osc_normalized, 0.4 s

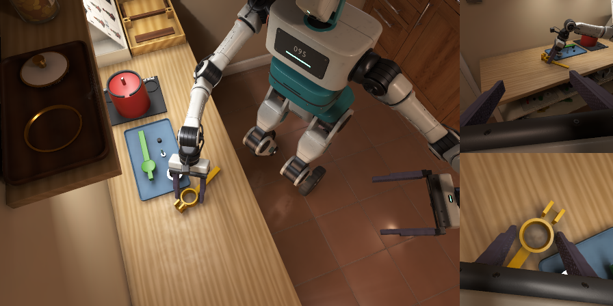R 665 -16 802, 36 23 -91, 54 -84 -1, 78. L 382 463 1072, 61 -72 -35, -73 -67 12, 128. Base. Camera 857 370 1875, -34 -33 -88, -69 72 0

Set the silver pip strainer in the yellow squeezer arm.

[-0.118, -0.203, 0.278, 0.009, -0.036, -0.178, -0.18, 0.000, 0.000, 0.000, 0.000, 0.000, 0.000, -1.00, 0.000, 0.000, 0.000]
